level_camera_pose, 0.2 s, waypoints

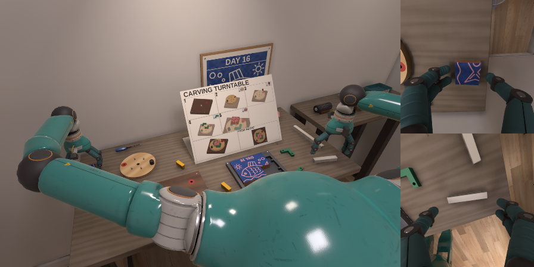R 481 587 657, 0 100 0, 100 0 2, 108, tips 0 -63 146, 12 62 147, -12 62 147. L -472 616 635, 0 100 0, -97 0 -25, 64, tips 0 43 146, 12 -39 147, -12 -37 147. Base. Camera 1471, -2 59 80, 100 4 0
R620647414500600500600500502108t500500500i500500500m500500500 L382654409500600500403500475064t500500500i500500500m500500500 B500500500

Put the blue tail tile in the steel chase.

L382656409500600500403500475051t500492500i500508500m500505500
